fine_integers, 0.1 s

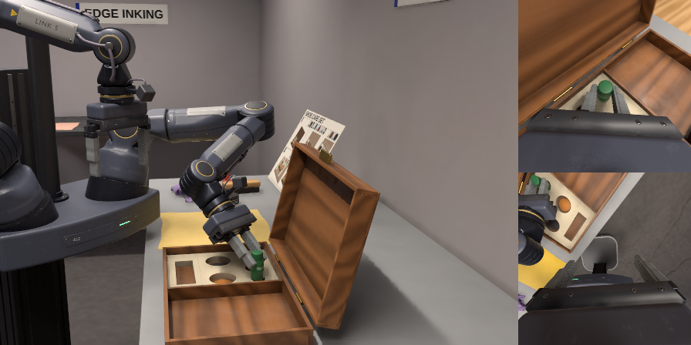R 364 -100 1130, 0 0 -100, 0 -100 0, 110. L 551 90 914, 74 -4 -67, -5 -100 0, 26. Base. Camera 1170 -789 1366, -55 80 -24, 82 57 1
36382,-10002,113040,31413,-4,-35,11000,55133,9017,91432,28489,-743,12671,2641,0,0,0

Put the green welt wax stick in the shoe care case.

36379,-10002,113036,31414,0,-18,11000,55106,9020,91264,28492,-745,12680,0,2,4,-3
